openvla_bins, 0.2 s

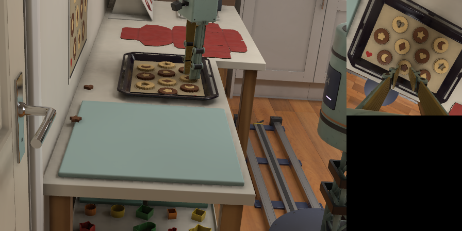R 59 -145 1804, -7 92 39, -34 -39 86, 36. Camera 1399, 7 -92 -39

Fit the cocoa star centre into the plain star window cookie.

122 120 115 128 128 131 55
